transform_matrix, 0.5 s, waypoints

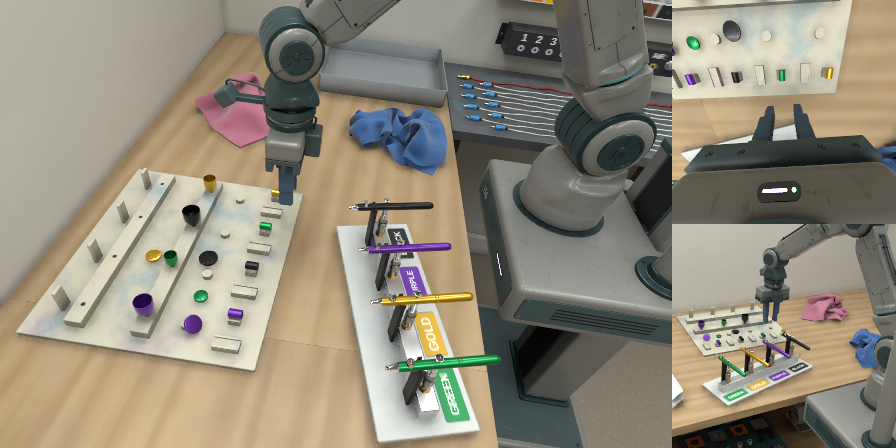R 541 151 907, 0 1 -100, 5 -100 -1, 27. Base. Camera 441 654 1341, 3 -72 -70, -99 -13 9
matrix: 0.999 0.051 0.000 0.541 0.051 -0.999 0.006 0.151 0.001 -0.006 -1.000 0.907; gripper: 0.027
base: 0.000 0.000 0.000

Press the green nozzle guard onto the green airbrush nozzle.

matrix: 1.000 0.009 0.008 0.578 0.009 -1.000 0.009 0.154 0.008 -0.009 -1.000 0.868
